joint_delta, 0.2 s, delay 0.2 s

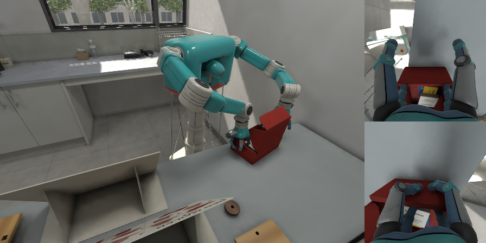R joints 76 42 -96 104 65 -66 -40, 435 -158 44, 17 -4 -98, -56 82 -13, 11, tips 0 -15 120, 16 0 120, 0 10 118, -10 0 119. L joints 64 27 -63 77 -111 88 94, 499 104 81, 0 -3 -100, 81 58 -2, 126, tips 0 73 123, 73 0 123, 0 -73 123, -73 0 123. Torso joints 496. Base. Camera 676 -798 630, -59 57 -57, 69 72 0

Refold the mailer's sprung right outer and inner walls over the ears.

R491493493484493507486489t500514492i479497487m500483487r517497489 L499489482486483502504491t500499500i500500500m500516505r509500503 B500500500
